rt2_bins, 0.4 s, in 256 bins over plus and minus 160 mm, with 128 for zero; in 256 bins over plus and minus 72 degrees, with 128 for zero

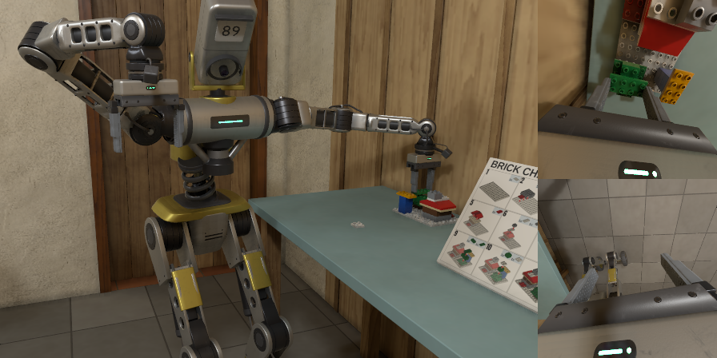R 369 -321 343, 0 0 -100, 0 -100 0, 110. L 193 703 81, 0 0 -100, -13 -99 0, 57. Base. Camera 1286 -647 497, -81 53 -23, 55 84 1

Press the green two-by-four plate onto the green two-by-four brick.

0 128 128 128 128 128 128 0 128 128 122 128 128 128 147 128 128 128
